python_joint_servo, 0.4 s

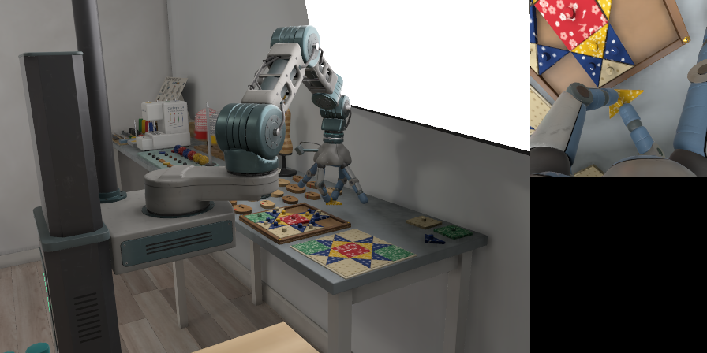R joints 34 -64 43 89 -2 52 19, 564 125 63, -7 -1 -100, 98 21 -7, 10, tips 0 -14 158, 122 0 140, 0 15 157, -121 0 140. Torso joints 568. Base. Camera -245 -963 465, 46 85 -24, 87 -48 -3
arm.servo_j([0.596, -1.115, 0.749, 1.548, -0.034, 0.907, 0.335])
arm.gripper.move(0.010)
arm.move_thumb(0.000, -0.014, 0.158)
arm.move_index(0.122, 0.000, 0.140)
arm.move_middle(0.000, 0.015, 0.157)
arm.move_ring(-0.121, 0.000, 0.140)
torso.move(0.568)
base.move(0.000, 0.000, 0.000)

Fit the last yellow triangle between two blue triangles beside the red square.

arm.servo_j([0.781, -1.424, 0.589, 1.831, 0.035, 0.787, -0.392])
arm.gripper.move(0.007)
arm.move_thumb(0.000, -0.013, 0.158)
arm.move_index(0.121, 0.000, 0.141)
arm.move_middle(0.000, 0.014, 0.157)
arm.move_ring(-0.122, 0.000, 0.140)
